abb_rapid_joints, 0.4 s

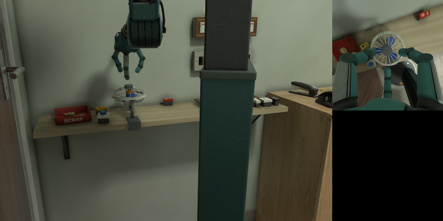R joints 72 4 103 35 -66 117, 269 -392 188, 11 -30 -95, -94 27 -19, 60, tips 0 -38 152, 33 19 152, -33 19 153. Torso joints 834. Base. Camera -126 700 365, 21 -94 -28, -98 -21 -1
MoveAbsJ [72.1,3.8,103.0,35.2,-66.5,117.5], vmax, fine, tool0;
g_MoveTo 59.5;
Set_thumb [0.0,-38.2,152.4];
Set_index [32.8,18.9,152.3];
Set_middle [-33.1,19.1,152.6];
Set_torso [834.2];
Set_base [0.0,0.0,0.0];

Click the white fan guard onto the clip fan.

MoveAbsJ [78.3,-12.5,112.8,60.4,-54.1,77.1], vmax, fine, tool0;
g_MoveTo 60.1;
Set_thumb [0.0,-39.0,152.5];
Set_index [32.5,18.8,152.4];
Set_middle [-33.3,19.3,152.6];
